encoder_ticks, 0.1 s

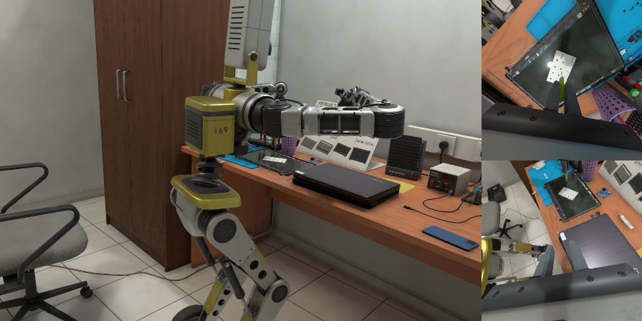R joints 98 54 -90 119 -60 54 -32, 379 -54 997, 0 71 -71, 100 0 0, 30. L joints 78 64 -72 97 -95 99 -6, 446 348 898, -2 2 -100, 62 79 0, 10. Torso joints 341. Base. Camera -632 -1185 1320, 48 83 -29, 87 -49 4
3167,2665,1028,3396,1365,2663,1683,30,2931,2773,1234,3153,969,3176,1982,10,341,0,0,2048

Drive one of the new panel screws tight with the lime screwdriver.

3167,2665,1028,3396,1366,2664,1682,30,2930,2691,1229,3065,936,3169,2188,0,341,0,0,2048
